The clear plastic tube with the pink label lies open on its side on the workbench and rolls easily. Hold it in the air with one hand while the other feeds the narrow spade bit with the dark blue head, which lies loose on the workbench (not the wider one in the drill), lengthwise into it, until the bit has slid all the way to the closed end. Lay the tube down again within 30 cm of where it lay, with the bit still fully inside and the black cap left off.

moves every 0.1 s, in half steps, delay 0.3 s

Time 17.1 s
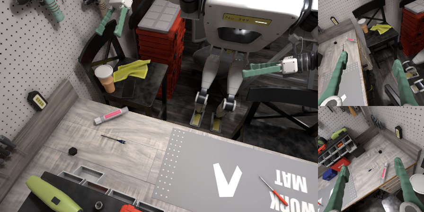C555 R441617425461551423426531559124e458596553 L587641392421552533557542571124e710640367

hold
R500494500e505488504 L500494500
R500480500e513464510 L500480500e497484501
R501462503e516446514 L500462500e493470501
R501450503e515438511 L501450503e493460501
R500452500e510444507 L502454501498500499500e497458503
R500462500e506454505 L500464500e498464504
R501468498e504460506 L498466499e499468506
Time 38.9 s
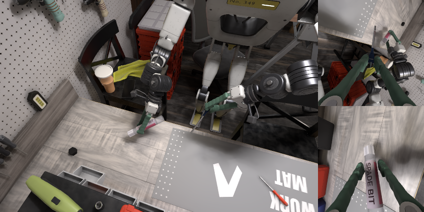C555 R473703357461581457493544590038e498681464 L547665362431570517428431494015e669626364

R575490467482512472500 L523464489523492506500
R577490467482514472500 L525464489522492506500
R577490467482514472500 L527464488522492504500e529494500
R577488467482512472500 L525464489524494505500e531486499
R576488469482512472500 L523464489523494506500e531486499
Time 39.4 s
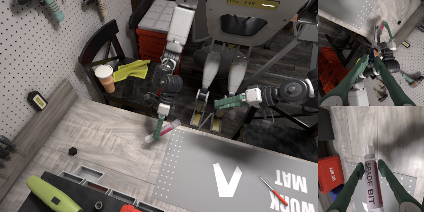C555 R494701348477582447517557581038e512684460 L554654359426561527433431472015e676627364

R574490468482512472500 L520468490522494506500
R567490469483512475500 L520472490518494504500
R553492476487510481500 L514480493514496504500
R539494483492506485500 L509486495510496502500
R521498492495502491500 L505492498
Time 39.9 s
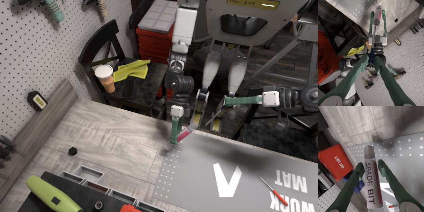C555 R515698339491577436543561567038e522686459 L561645356421551534439436453015e683624364

hold
L500500500
R498500499500500500500
hold
L492506498
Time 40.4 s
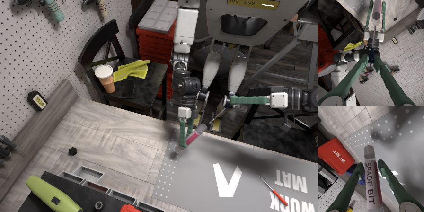C555 R524696335496573431553560560038e524686459 L563641355419547536441439447015e686625364

L485514495
L479520493
L479524493
L479526493
L480526491
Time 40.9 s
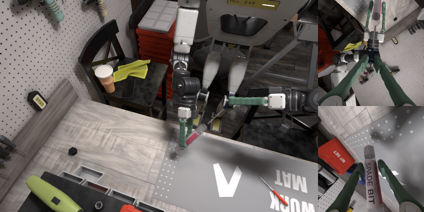C555 R524696335496573431553560560038e524686459 L561643354419547536441439447015e684625364

L475532488
L467542485
L464550483
L462552482
L462550482
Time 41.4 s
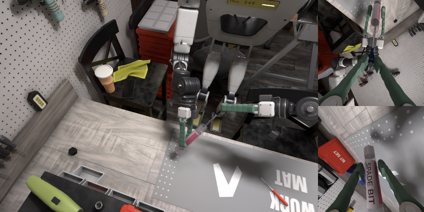C555 R524696335496573431553560560038e524686459 L555650352419547536441439447015e678627364

L464548483
L471540487
L478530490
L489516495
R502500501
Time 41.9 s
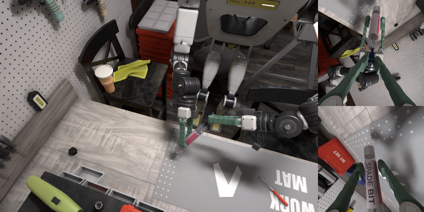C555 R524696335496573431553560560038e524686459 L545664347419547536441439447015e666628365

L500500500
hold
L500500500500500500515
hold
hold
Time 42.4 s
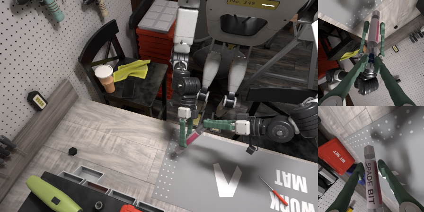C555 R524696335496573431553560560038e524686459 L542668346419547536441439447015e662629365

hold
hold
hold
R483508503503500503500 L502496501
R463516509506498507500 L505492503
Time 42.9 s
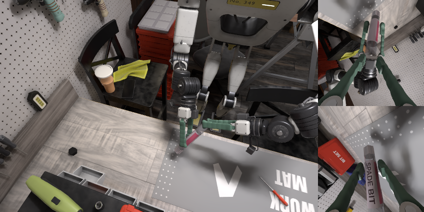C555 R524696335496573431553560560038e524686459 L542668346419547536441439447030e662629365

R439518522513496515500 L510490502
R424514535519494520500 L514488504
R415510540522494524500 L518484504
R414510544523494526500 L521484503
R411508545524494529500 L526486501
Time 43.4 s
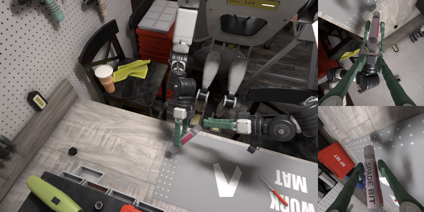C555 R516699337492576435548560564038e522686459 L543667346419547536441439447030e664629365

R411508545523494526500 L528486497
R411510545523494526500 L530488496
R411510545523494526500 L531490495
R411508545523492526500 L531492495
R411506545523492526500 L532494493
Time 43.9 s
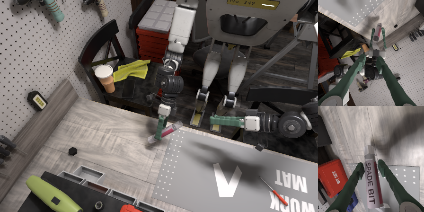C555 R492702349476584451530554579038e514684459 L549663346419547535441439447030e670629364

R411508545523494526500 L532494493
R411508545523494526500 L532492493
R411506545523494526500 L531492495
R412506543523494526500 L531494495
R414506544523492526500 L531494495
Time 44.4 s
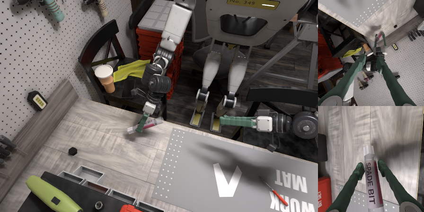C555 R467704362458585467512541591038e499680462 L558661344419547535441439447030e678628364

R413508545523492526500 L532494493
R411506545523494526500 L532492493
R412506543522494524500 L529492494
R418516539520494523500 L528494493
R429528535519494522500 L527496495
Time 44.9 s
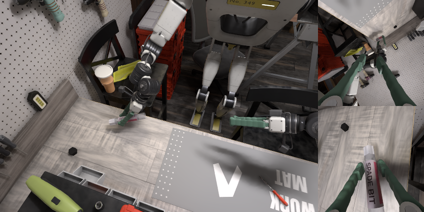C555 R443707374438577482497521598038e481672469 L567659343419547535441439447030e684628365

R451544526513496515500 L522496495
R474554514506496505500 L517496497
R491546505504498502500 L514496498
R497530501 L510498498
R503516499 L505500498
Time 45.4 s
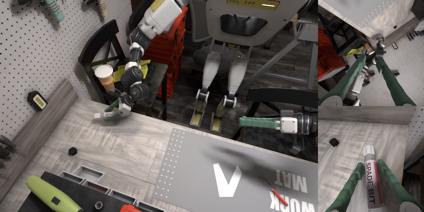C555 R422713384424565491490501599038e466660473 L574657341419547535441439447030e690626365

hold
R502500501
R500500500 L500500500
R500500500500500500528
hold
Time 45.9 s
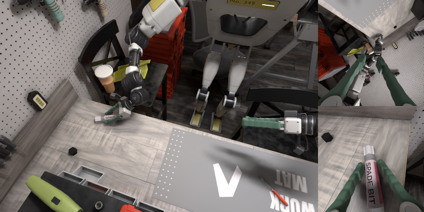C555 R421720384424564492489500599038e464658473 L577657341419547536441439447030e691626365

hold
hold
hold
hold
R500498500
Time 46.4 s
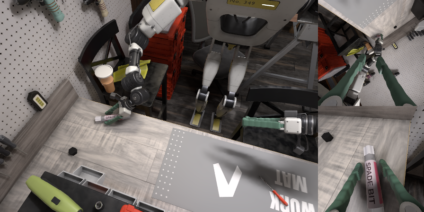C555 R421720385424564492489500599052e464658473 L577657341419547536441439447030e691626365

R502486501
R506470501
R515454500
R522444501
R531436504
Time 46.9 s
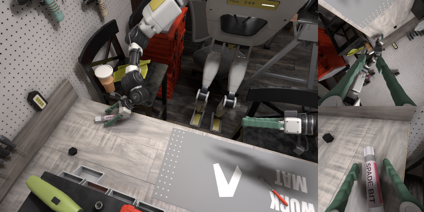C555 R422718385424564492489500599066e464658473 L577657341419547536441439447030e691626365

R540432503
R544436505
R541442506
R533456504
R522470501
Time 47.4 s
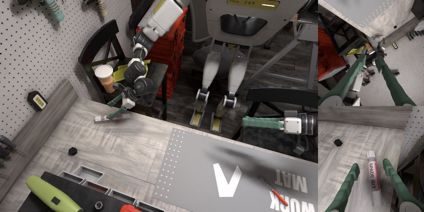C555 R430702385424565491489500599066e471666474 L577657341419547536441439447030e691626365

R511486501
hold
hold
hold
hold
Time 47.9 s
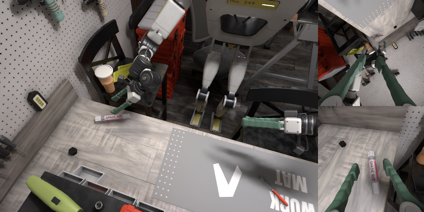C555 R436693386424564492489500599066e478672472 L577657341419547536441439447030e691626365

hold
hold
hold
hold
hold
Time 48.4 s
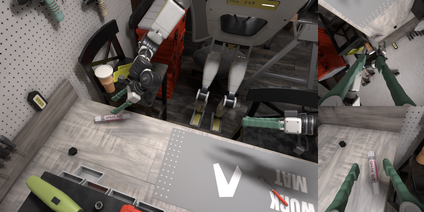C555 R436693386424564492489500599066e478672472 L577657341419547536441439447030e691626365

hold
hold
hold
hold
hold
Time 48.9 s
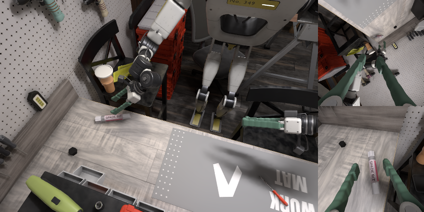C555 R436693386424564492489500599066e478672472 L577657341419547536441439447030e691626365

done
